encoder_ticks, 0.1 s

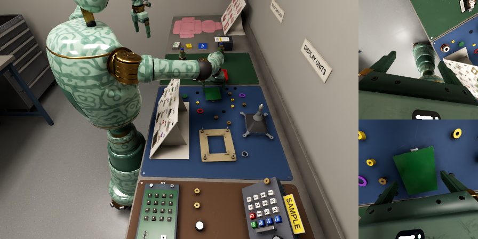R joints 78 26 -98 58 -119 83 -39, 565 -228 45, 0 0 -100, -75 66 0, 110. L joints 123 48 -104 117 145 -108 100, 391 205 337, 0 0 -100, 0 -100 0, 110. Torso joints 418. Base. Camera -249 -892 848, 43 55 -71, 75 -66 -5
2935,2347,938,2709,699,2997,1600,110,3445,2600,864,3376,3697,821,3188,110,418,0,0,2048

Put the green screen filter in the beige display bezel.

2931,2346,939,2705,699,2992,1599,110,3445,2600,864,3376,3697,821,3188,110,418,0,0,2048
